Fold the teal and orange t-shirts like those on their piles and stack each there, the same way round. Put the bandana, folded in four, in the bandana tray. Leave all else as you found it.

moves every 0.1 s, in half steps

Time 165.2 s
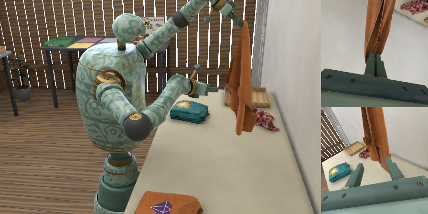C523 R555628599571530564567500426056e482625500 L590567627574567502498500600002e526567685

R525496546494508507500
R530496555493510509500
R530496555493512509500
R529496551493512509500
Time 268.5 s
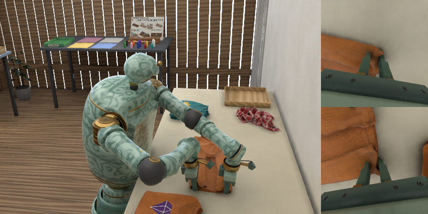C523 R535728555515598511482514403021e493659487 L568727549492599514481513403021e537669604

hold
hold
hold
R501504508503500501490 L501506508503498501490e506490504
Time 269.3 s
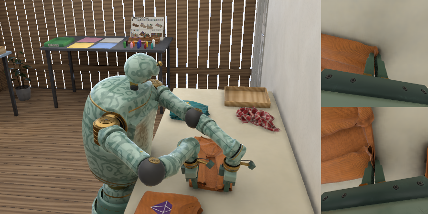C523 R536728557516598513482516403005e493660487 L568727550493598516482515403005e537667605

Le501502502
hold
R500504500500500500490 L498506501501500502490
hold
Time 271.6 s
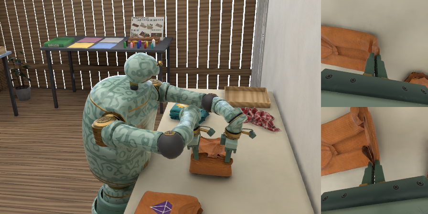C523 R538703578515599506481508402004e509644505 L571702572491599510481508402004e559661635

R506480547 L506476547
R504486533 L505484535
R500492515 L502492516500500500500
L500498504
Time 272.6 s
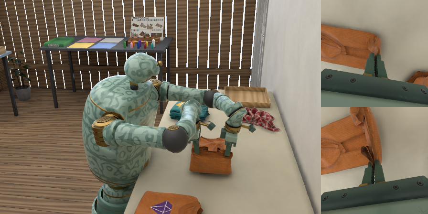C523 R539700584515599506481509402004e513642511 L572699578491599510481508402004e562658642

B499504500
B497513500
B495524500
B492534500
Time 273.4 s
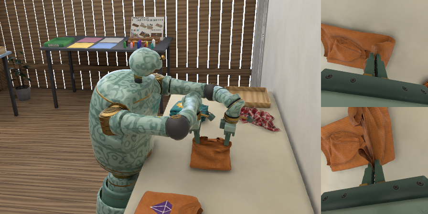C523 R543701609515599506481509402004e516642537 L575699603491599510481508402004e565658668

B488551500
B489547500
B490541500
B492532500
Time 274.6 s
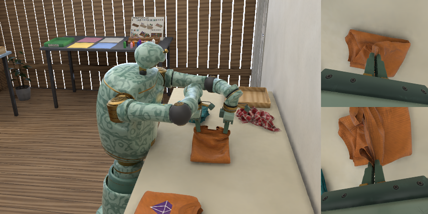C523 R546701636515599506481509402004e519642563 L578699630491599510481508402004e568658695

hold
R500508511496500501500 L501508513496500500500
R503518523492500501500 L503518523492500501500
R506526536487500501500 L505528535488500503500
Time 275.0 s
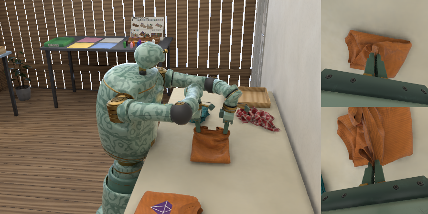C523 R546703638514599503481506402004e521642567 L579701632491599507481505402004e569661698

R506532541486500501500 L506532541486500503500
R503536540486500501500 L504536542484500502500
R504536537486500501500 L502536538484500502500
R505536535486500501500 L503536535484498502500
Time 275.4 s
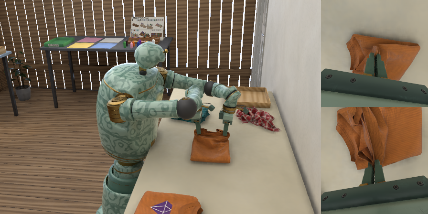C523 R547710647513599492481495402004e527644581 L580709641489599496481494402004e569672712

R504536531486500501500 L503538533486498503500
R502534527486500501500 L501536530486500503500
R501530525487500501500 L501532523486500501500
R500526522490500502500 L502526521490500502500
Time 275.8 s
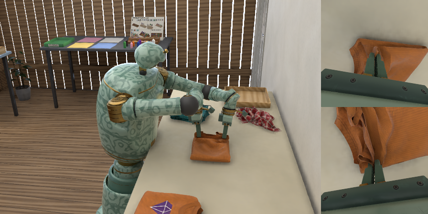C523 R548718653511598482481484403004e529646594 L581717647487598485482483403004e566682722

R500522517492500501500 L501522519494500500500
R501514513 L500516511496500500500
R500508506497500499500 L500510506
L501502502498500501500
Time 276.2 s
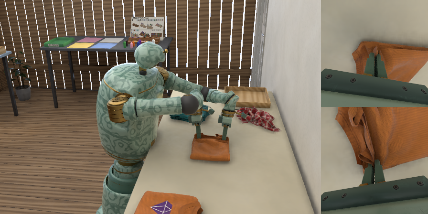C523 R548722656511597478481480404004e530648600 L581721650487597482482479404004e564685726

R500500500
hold
L498500501
R498500501500500500514 L498500501500500500517
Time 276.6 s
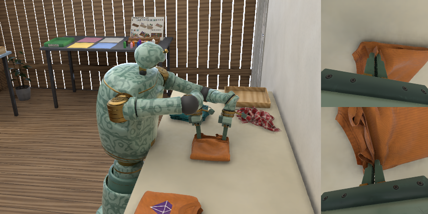C523 R549722656511597478481480404004e530648600 L581721650487597481482479404004e564685726

R500500504 L500500504
R501500508500500500511 L502500510500500500512
R499500509 L503500512
R499500509500500500508 L503500512500500500511
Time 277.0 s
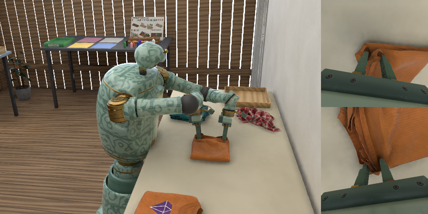C523 R549722657511597478481480404035e530648601 L582721652487597481482479404042e564686728

R500500511 L504500511
R500500511500500500508 L504500511500500500510
R497500510 L504502511
R497502510500500500503 L506502510500500500503
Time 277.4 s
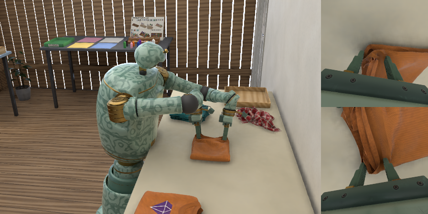C523 R549722660511597478481480404046e530648603 L583721654486597481482479404055e563686730

R497502510 L508500510
R497500510 L508500510
hold
hold
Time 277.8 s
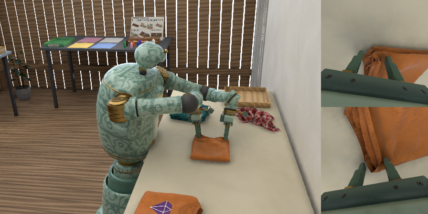C523 R548723661511597478481480404046e530649605 L584722656486597481482479404055e563686731

hold
hold
R499500498498498501510 L497498499502500499506
R498500494
R498502494 L497502499
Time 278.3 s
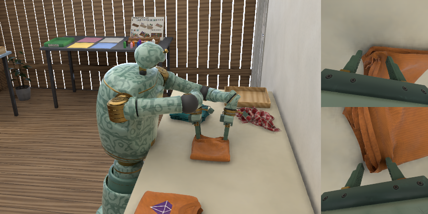C523 R548723660511597477482479404056e530649605 L584721656487597482482480404061e563685730

R499506498 L497506499
R498512501 L497510499e494514496
R498516501 L497512499
hold
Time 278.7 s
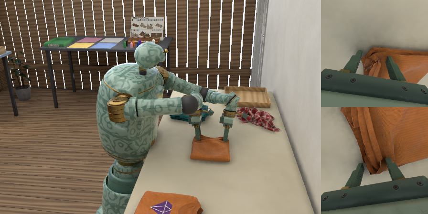C523 R548726660510597477482479404056e530650605 L584724655487597482482480404061e562687730

hold
hold
L500500500
R500500500
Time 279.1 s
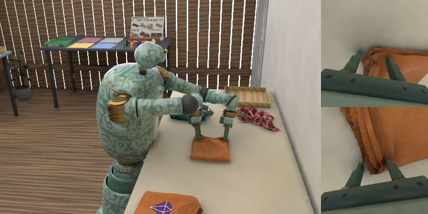C523 R548726660510597477482479404056e530650605 L584724655487597482482480404061e562688730

R500502500 L500502500
R499504498499502498500 L497504499
R499504498 L497506499
R500504500 L497506499
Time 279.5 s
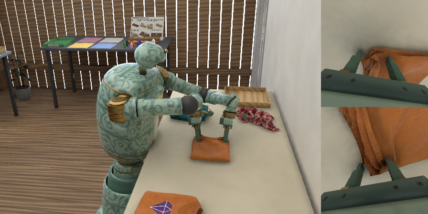C523 R548726660511597477481479404056e530651605 L584725655487597482482480404061e562688730

R500504500 L499506498
L499506498
hold
R500506500
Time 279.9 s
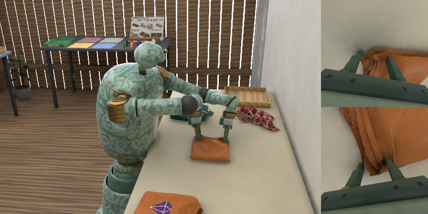C523 R548726660511597477481479404056e530651605 L584725655487598483482480404061e562688729

hold
hold
hold
R499504498
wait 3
R499504498498500501496 L499506498498502501495
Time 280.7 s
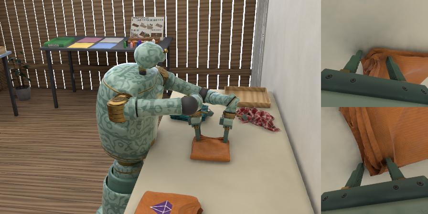C523 R548726660511597477481480404054e530651605 L584726655487598483482480404061e562688729

R499504496496500501500 L499506496
R498504494496500501496 L497506493496500501495
R500506494496500501500 L498504490494500500500
R499504492496500501495 L496504491494500500494
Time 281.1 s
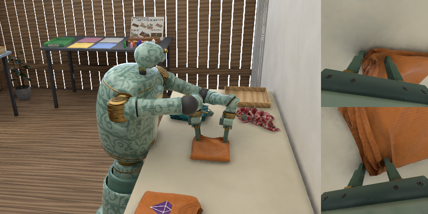C523 R548727660511596475481478404043e530651605 L583726654487597481482479404047e562689729

R499504492494500500500 L498504490494500502500
R499504492494500500496 L499504492494500502495
R500504489494500500500 L498504490494502500500
R500504489494500502495 L499504492494502500495
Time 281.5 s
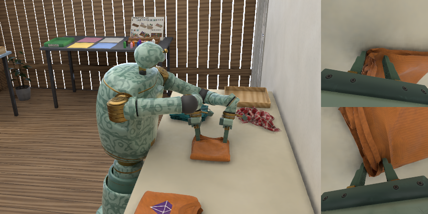C523 R548727659510596473482475405035e530650606 L583726653486597478482476405038e561690729

R500504489493500503500 L498504490492500501500
R499504492492500501495 L498504490493500503495
R498504490 L498504490494502502500
R498504490494500500496 L498504490494500500494
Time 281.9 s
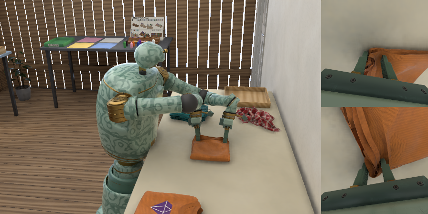C523 R548727657510595469482471406027e530650607 L583726652486596475482472406028e560691729

R498504490492500501500 L498504490494500500500
R499504492492500501495 L500504494494500500495
R498504490 L499504492492500501500
R499504492494500500496 L499504492492500501495
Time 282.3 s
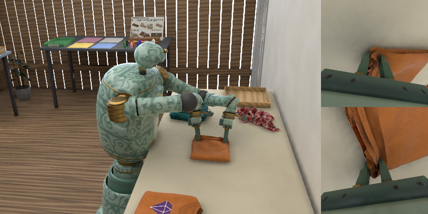C523 R548727656509593466482468407019e530649609 L583726651485594470482468407019e559692730

R499504492492500501500 L499504492
R499504492493500503495 L500504494494500502495
R498504490493500503500 L499504492492500501500
R499502492
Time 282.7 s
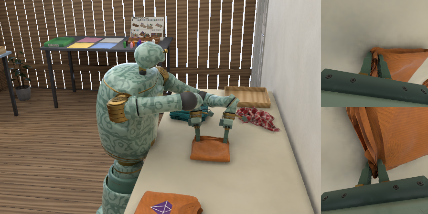C523 R547727656508592461483463409016e529648611 L583726650485593466482463409015e558694730

hold
R500504496497500499500
L499504498
hold
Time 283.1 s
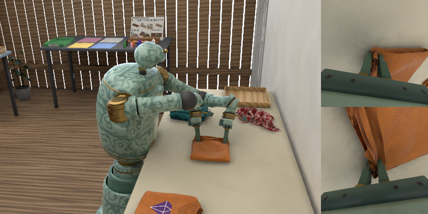C523 R547727655509591460482462409015e529648612 L583726650485593466482463409015e558694731

R499504498500500500492 L499504498501500502492
R499504498500500500492 L499504498501500502492
R501504497500500500495 L500506500500500500495
R502504499500500500495 L501506502500500500495
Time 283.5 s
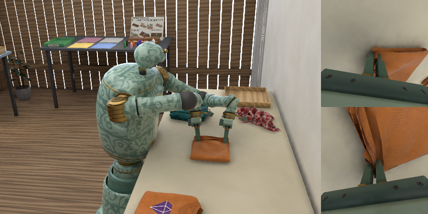C523 R547727655509591460482462409008e529648612 L583725649484592465482462409007e558694730

R500504500
hold
hold
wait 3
R500500500 L501504502
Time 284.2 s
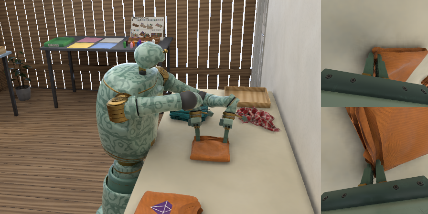C523 R547727655509591460482462409008e529648612 L583725649484592464482462409007e558694731

R499492498 L500498500
R500484496503500501500 L499488498504500500500
R500476496504500500500 L499480498506500500500
R498470494509500501500 L500472496510500498500
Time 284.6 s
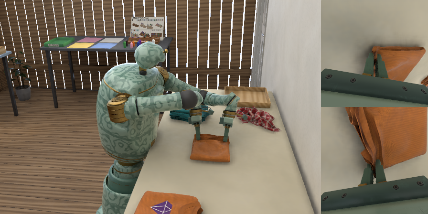C523 R547723654509592462482464408008e529646610 L583722649484593467482465408006e560692730

R497468493513500499500 L499468492512500497500
R497472493513500499500 L499472492512500497500
R498478494508500499500 L498478494508500499500
L499488498
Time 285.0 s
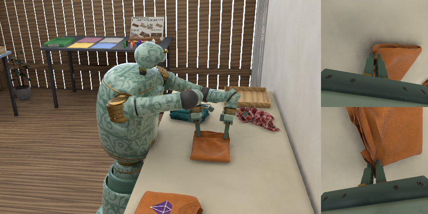C523 R547717653509595470482472406007e529643602 L582717647485595474482472406006e564686726

L500496500
R498500501
hold
R497496499 L497496499
R499488496502500499500 L499488496502500499500
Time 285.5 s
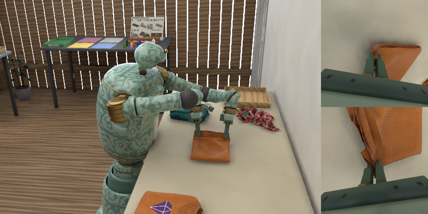C523 R547717653509595469482471406007e529642602 L582716647485595474482471406006e564685726

R498478494 L498478494
R497468488503500501500 L498466490502500499500
R496460484504500500500 L497458486
R494456481 L496454480504500499500
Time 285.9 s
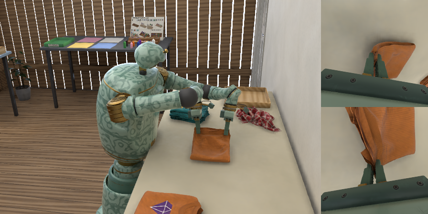C523 R547711650509596472482474405007e528638597 L582710645486596475482473405006e566680723

R496456478504502499500 L496454478504500500500
R496456478 L496456478
R495458476504500500500 L495456476504500499500
R493458473506500500500 L495456472506500498500
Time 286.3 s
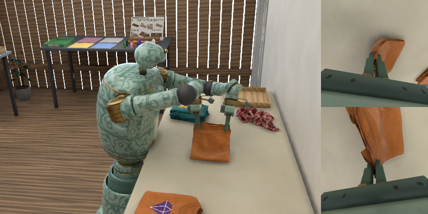C523 R546701645510596475482477404007e526632590 L581700640486597478482476405006e569672717

R493456466508500499500 L494456468508500499500
R492456464508500499500 L492456464508500499500
R491458462506500500500 L493456460507500497500
R493458460506500500500 L492458458508500499500
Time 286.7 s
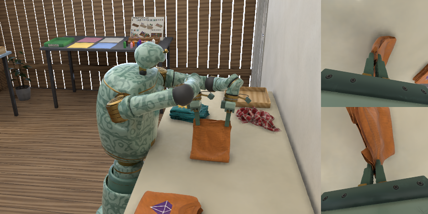C523 R545692638511597480482483403007e522627579 L580691632487598484482482403006e571662708

R492460458508500499500 L492460458508500499500
R491462456508500499500 L493460455507500497500
R491464456508500499500 L493462455507500497500
R490464454510500498500 L490466454508500499500
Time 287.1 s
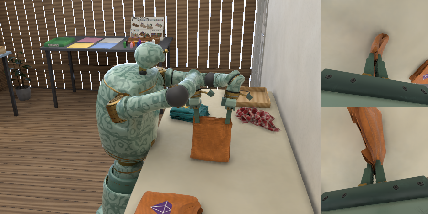C523 R543684628512598487482489402007e515624567 L579682623488599490481488403006e569652695

R491466452510500498500 L491466452510500498500
R490468454508502499500 L492466454509500496500
R491466461508502499500 L493464460507500497500
R494460470508500499500 L493462471506500498500
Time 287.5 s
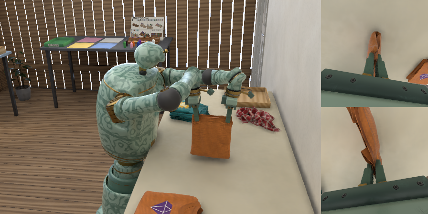C523 R542677618513599493481496402007e507623555 L577675613488599497481495402006e563643681

R496458478506500500500 L495458476506500498500
R496454484504500500500 L495454483
R495454487 L497452486503500497500
R497462493504500499500 L497460493504500499500
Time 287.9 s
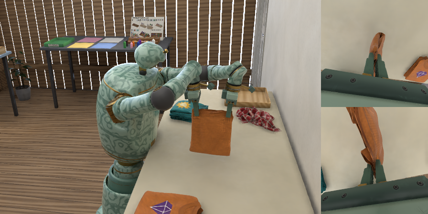C523 R541667614513599497481499402007e501620552 L576666609490599500481498402006e556634672

R497472497 L499474496504500499500
R499486498 L499486498
hold
hold
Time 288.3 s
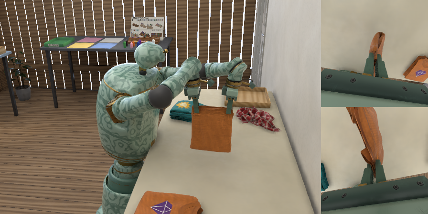C523 R541664613514599498481501402007e500618551 L576662608490600502481500402006e552631669

hold
R498498501
hold
L499500503
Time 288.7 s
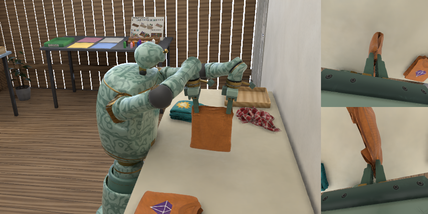C523 R541663613514599498481501402007e500618551 L576662608490600502481500402006e552631669

R499498503 L501500504
hold
R498498501
hold
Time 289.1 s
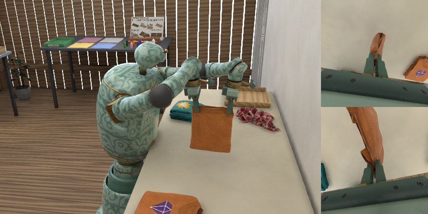C523 R541663613514599498481501402007e500618551 L576662608490599502481500402006e553632669

hold
L498498501
hold
hold
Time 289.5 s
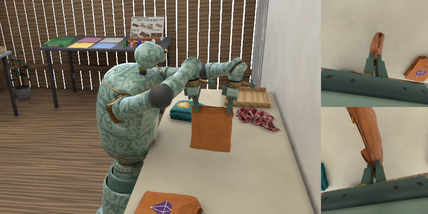C523 R541663613514599498481501402007e500618551 L576662608490599502481500402006e553632669

hold
hold
hold
hold
